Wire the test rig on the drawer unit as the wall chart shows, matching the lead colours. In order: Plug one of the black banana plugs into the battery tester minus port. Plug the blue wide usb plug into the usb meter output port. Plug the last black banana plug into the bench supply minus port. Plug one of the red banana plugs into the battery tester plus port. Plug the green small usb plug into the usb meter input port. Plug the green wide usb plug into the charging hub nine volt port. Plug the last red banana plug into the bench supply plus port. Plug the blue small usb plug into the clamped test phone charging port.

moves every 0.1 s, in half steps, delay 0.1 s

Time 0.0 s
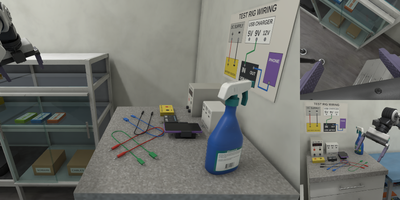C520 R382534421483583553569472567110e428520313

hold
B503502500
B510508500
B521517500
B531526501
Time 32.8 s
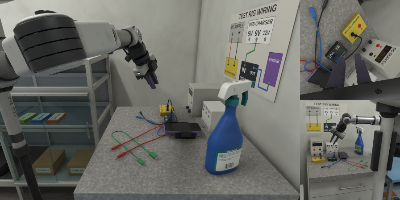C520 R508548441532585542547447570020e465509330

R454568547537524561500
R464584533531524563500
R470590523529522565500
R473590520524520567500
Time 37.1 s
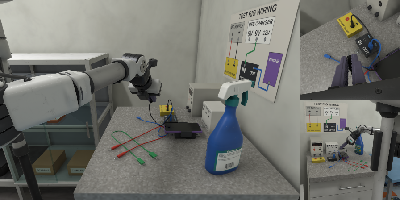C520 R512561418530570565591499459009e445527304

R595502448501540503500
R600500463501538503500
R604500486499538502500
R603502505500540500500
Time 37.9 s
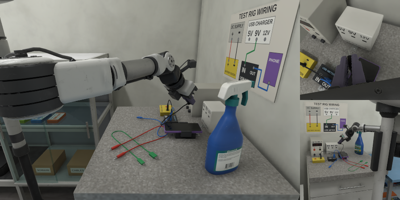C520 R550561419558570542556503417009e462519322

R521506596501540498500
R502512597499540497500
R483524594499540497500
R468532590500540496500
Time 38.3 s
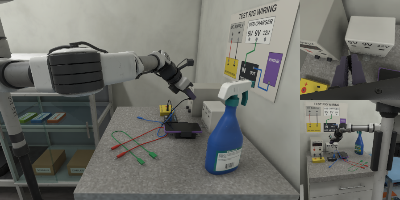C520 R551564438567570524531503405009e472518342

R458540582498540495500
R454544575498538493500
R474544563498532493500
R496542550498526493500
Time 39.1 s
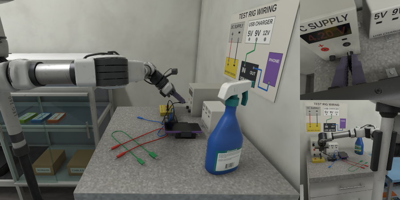C520 R547577457575567500499501400009e479525371

hold
hold
R507500503
R515500506
R515502506
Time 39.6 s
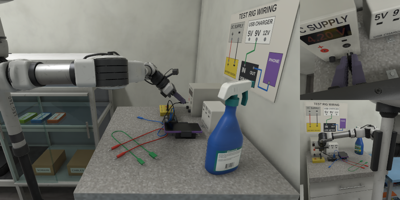C520 R549576457575567500499501400009e479525372

R512500502
R509500499
R509500499
R511500500
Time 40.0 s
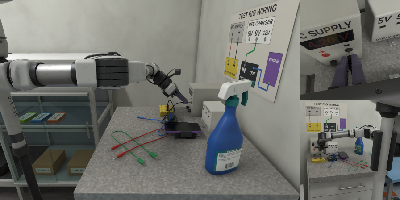C520 R551577457575567500499501400009e479525372

R513500501
R508500501501500498500
R506500500
hold
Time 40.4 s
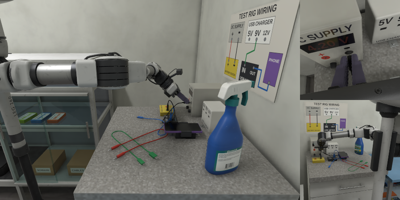C520 R552577457575567500498501400009e479525373

hold
hold
R508500501
R515502499
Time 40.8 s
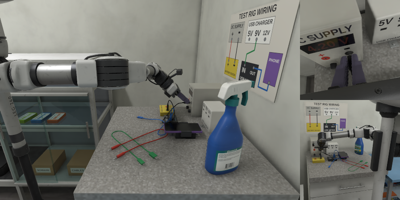C520 R553577457575566500499501400009e479525373

R522502500
R524502499
R522502500
R515502499
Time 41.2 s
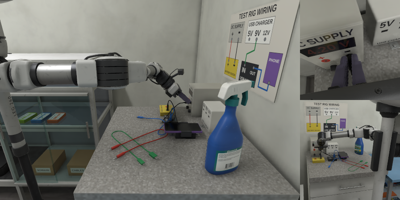C520 R554577457574567500499501400009e479526374

hold
hold
hold
hold
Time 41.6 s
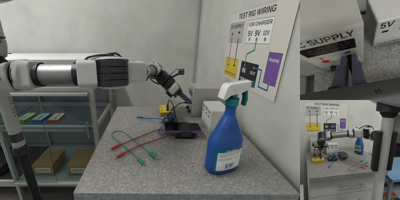C520 R554577457574567500499501400009e479526374

R504500500
R496500499
hold
R496498500
hold
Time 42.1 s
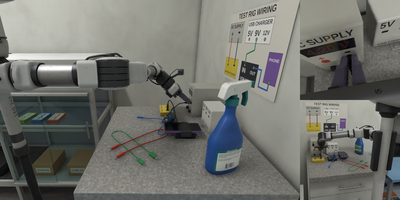C520 R554577457575566500499501400009e479526373

hold
R496498499500502500510
hold
hold
hold
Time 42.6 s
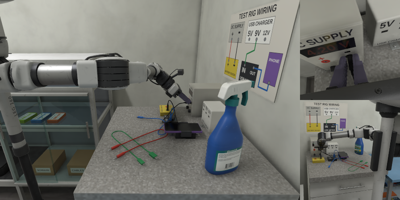C520 R554577457575566499498501400019e479526373

hold
R500502500
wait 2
R484480502
R468460501497498501500
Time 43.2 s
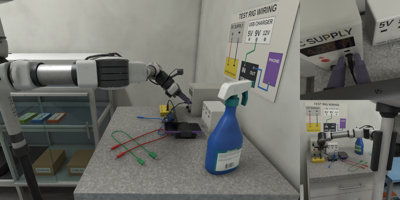C520 R554577457575566499498501400019e479525373

R457444494482486508500
R454442487464474516500
R456442481453464523500
R458444475447458527500
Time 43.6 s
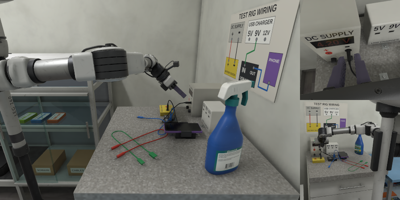C520 R545566456571571497511485402019e478514370

R463444469446454531500
R463444467447452531500
R465446463451452533500
R463448462452450535500
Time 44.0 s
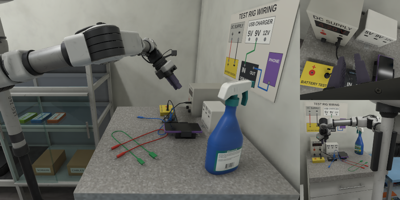C520 R537554450558581490546457422019e475503369

R463452458456448537500
R460456455458446537500
R455466451462444537500
R449476448466444538500
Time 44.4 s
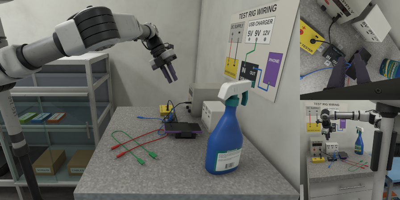C520 R529545441542589482580454461019e472495365

R447488443467444541500
R447496443469442542500
R447504443473440543500
R447508443477440543500
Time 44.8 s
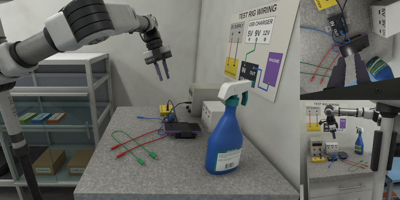C520 R518543429526593476597475507019e470493358

R445512443481440544500
R445514443485440546500
R447516443486442548500
R448520446488440547500e491506467
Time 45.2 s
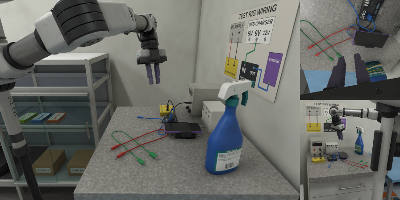C520 R507545418509595471587507549019e469495349

R449528448492440548500e491508467
R451534449496440550500e491504469
R454540452500442551500e494510472
R459546456502442550500e494508476
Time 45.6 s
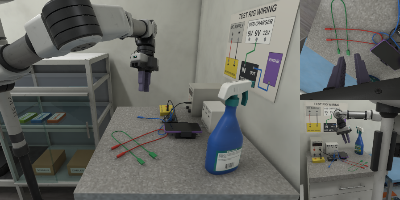C520 R497551407491593466552534579019e467496343

R460552463507444550500e498516482
R463556467509444550500e501518487
R467558468512444552500e504520491
R469558469514444553500e504516495
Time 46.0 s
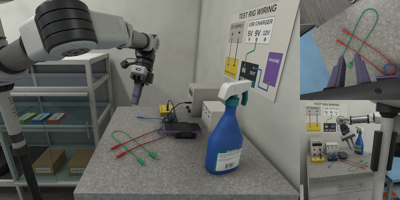C520 R489562399473589462503540592019e467500339

R468558471519446552500e503514497
R468560471521448553500e506524496
R470560471525450552500e508530497
R473560477526454550500e510538497
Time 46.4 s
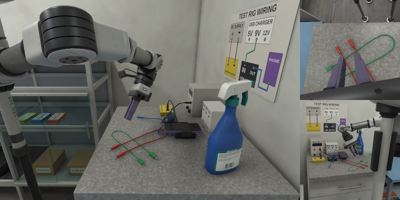C520 R483574393457581460456520588019e468504339

R482550485519470535500e508532501
R492538493510484519500e507528503
R498520499
hold
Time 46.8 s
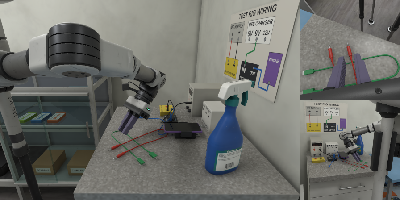C520 R480583390448575459438499578019e470510339

hold
R500500500
R497502497
R483516483500496500500
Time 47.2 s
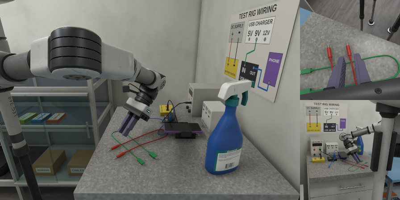C520 R479584390448575459438499578019e470510339

R467530468500494500500
R467536468500494500500
R477536481500496500500
R488532491
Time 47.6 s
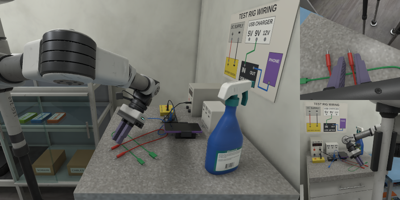C520 R474590385449575457435499576019e468512334

R493526495
R497514497
hold
hold
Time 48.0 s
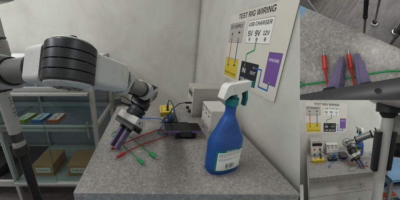C520 R473593384450575457435500576019e468514334

R500504500500500500481
hold
hold
hold
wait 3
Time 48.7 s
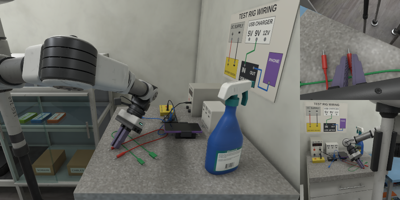C520 R473593385450575457435500576009e468514334

hold
R500478500
R503452503501500496500
R518434526507500481500
R534434551513502466500
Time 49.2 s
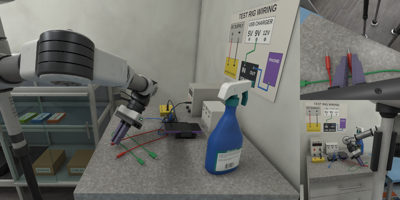C520 R474586386454578459435501576009e467509333

R551442575518504458500e492444514
R559454587522504455500e498454523
R564466597522504453500e502464529
R566472602525506452500e508480531
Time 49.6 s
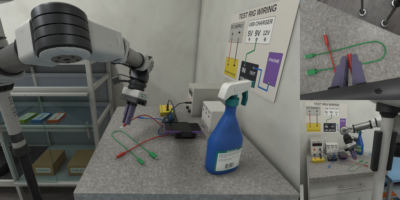C520 R485575403479594472439510578009e466500338

R567478605525506452500e516512525
R569482606527506452500e518520526
R569486606529506453500
R569486606528506455500
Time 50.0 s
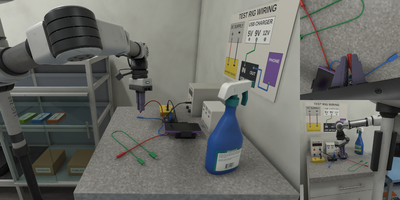C520 R499571425510599490447514583009e469501344

R568486607530504456500
R568488607530504454500
R568492607532504455500
R566498607534504457500
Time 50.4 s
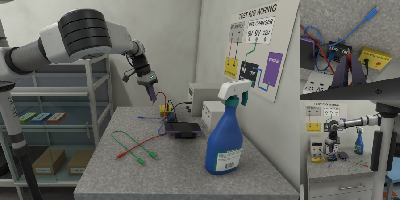C520 R512568447540591509454512588009e472501353

R565508604533504459500
R563516599533504459500
R550530581529502462500
R535542559525500469500e514546531
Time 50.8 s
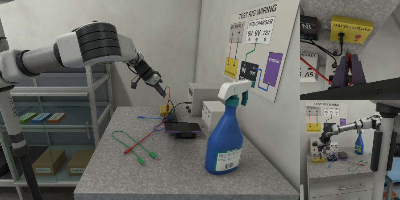C520 R524571466563573526459504591009e476509363

R518546531515500482500e509536516
R506540511
R502526501
hold
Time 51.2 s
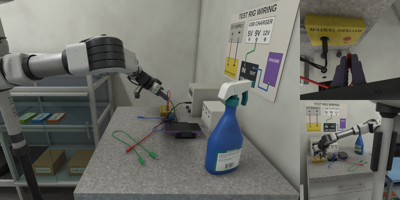C520 R527578470568567530459500591009e477514366

hold
hold
hold
hold
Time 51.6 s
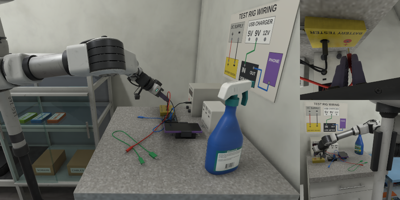C520 R527578470568567530459500591009e477514366

R497510501
R496518500502500501500
R497520501
R500514500
R500510500
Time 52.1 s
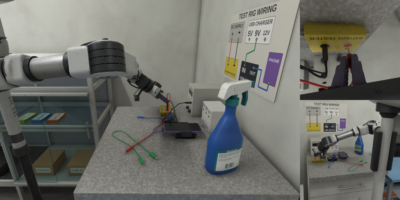C520 R527581470568567531459500591009e478516366

R500508500
R500510500
R500510500
R500510500
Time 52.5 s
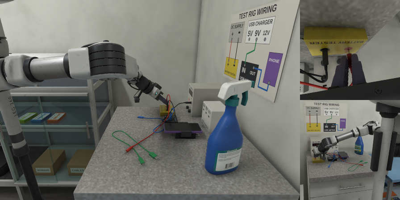C520 R527583470568566531459500591009e478517366

hold
hold
R502514501
R504522501
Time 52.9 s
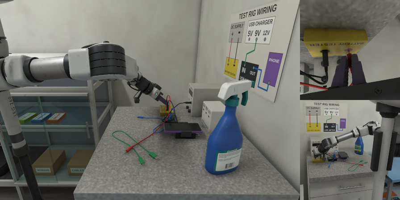C520 R526583470568566531459500591009e478518366

R504526501
R504530501
R504530501
hold
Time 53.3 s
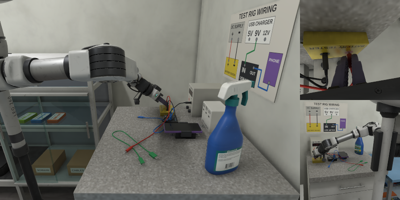C520 R527586471569565531459500591009e478520367

hold
hold
hold
R500508500
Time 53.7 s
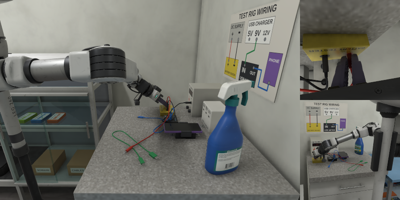C520 R527586471569565531459500591009e478520367

R498498499
R496494499
hold
hold
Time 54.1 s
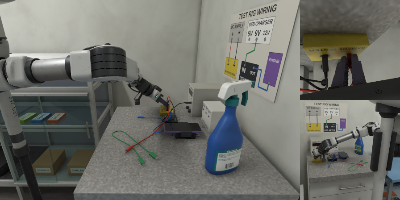C520 R527586471568567531459500591009e478519367

hold
R496494499500500500510
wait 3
R498496499
hold
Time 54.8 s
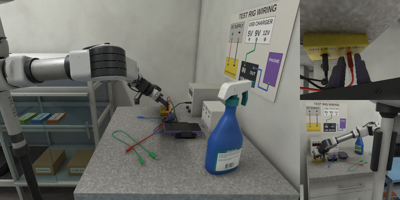C520 R526585470568566531459500591019e478518366

hold
hold
hold
R486480492
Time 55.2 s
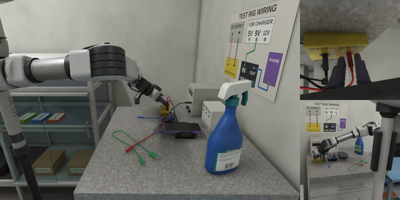C520 R527585470568567531459500591019e478518367

R469458486502502501500
R460434476514520508500
R461424468526538516500
R470418461535554520500
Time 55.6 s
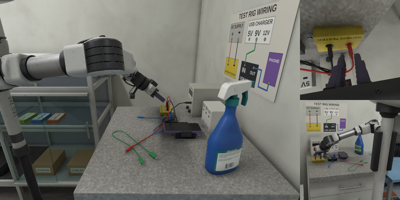C520 R519573466568568528471489595019e477513361

R478416457539562521503
R483416455541564522500
R486414452540566519500
R489414451541568516500
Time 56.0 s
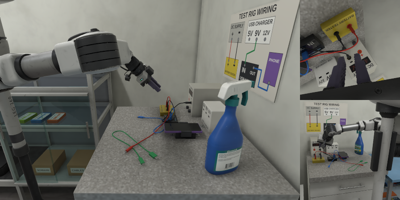C520 R515556457568571518516462591022e475510356

R488414453540568513500
R487416450540568513500e495490485
R485420443541568511500e494492483
R483434432540570507500e490488470
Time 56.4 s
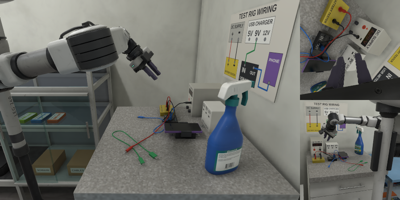C520 R512539446566574507557443559022e474508352

R479448419539570504500e478464457
R477466410539570504500e472464444
R475482403538570502500e465464435
R473496402537570499500e465476435
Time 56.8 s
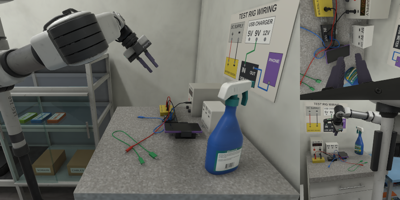C520 R508531429565576496576436508022e469501341

R471502401537570499500e459476433
R471506401537570497500e455480432
R473510402536570495500e455488433
R474522406535570492500e451484438
